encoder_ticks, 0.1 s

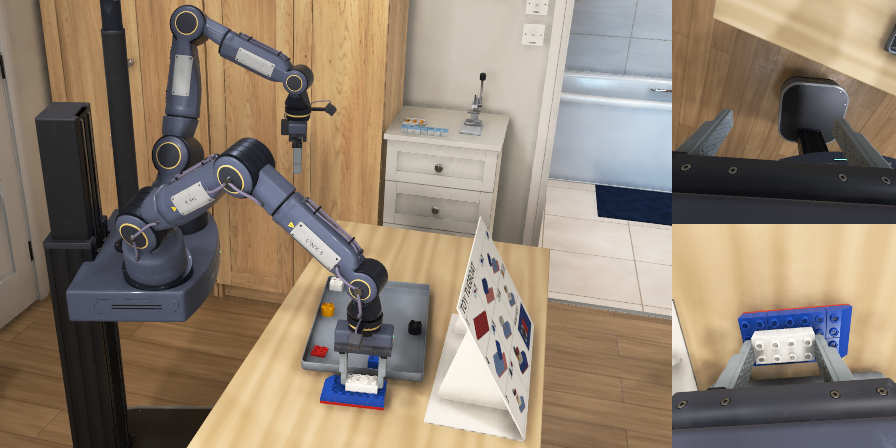R joints 23 47 -10 71 -13 53 77, 519 -467 867, 0 0 -100, -99 17 0, 62. L joints -15 6 -9 110 -21 68 15, 374 235 1068, 0 0 -100, 0 -100 0, 110. Torso joints 540. Camera 413 -1752 1798, 3 91 -42, 100 -2 2
2312,2578,1937,2857,1903,2653,2927,62,1873,2118,1944,3297,1814,2820,2216,110,540

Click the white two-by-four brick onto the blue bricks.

2310,2575,1936,2861,1903,2652,2928,74,1872,2117,1944,3296,1814,2822,2215,110,539
